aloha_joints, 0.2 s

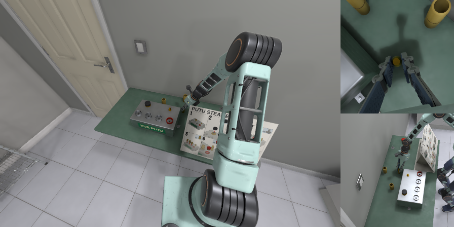R joints 12 45 12 102 30 21 103, 609 55 54, 29 29 -91, 71 -70 0, 20. Torso joints 372. Camera -3 138 705, 65 3 -76, 4 -100 0
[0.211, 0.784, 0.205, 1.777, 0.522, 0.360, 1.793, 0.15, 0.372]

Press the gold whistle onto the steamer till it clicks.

[0.188, 0.725, 0.178, 1.791, 0.525, 0.395, 1.831, 0.07, 0.372]
